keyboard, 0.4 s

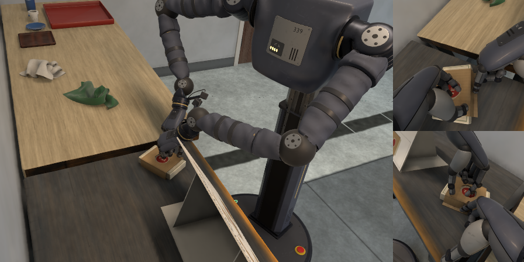R 5 841 1049, 26 94 -22, -58 -3 -81, 69, tips 15 -12 123, 15 101 125, 6 44 74, -10 40 66, -22 39 60. L -23 813 968, 13 97 20, 98 -10 -14, 16, tips 15 -25 124, 15 -68 125, 6 -44 74, -10 -40 66, -22 -39 60. Camera 1639, 4 59 81, 100 -7 0

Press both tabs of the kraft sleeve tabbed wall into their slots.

R> z7 index 0 7 -3 L> z9 thumb 1 1 0 index 0 -2 0
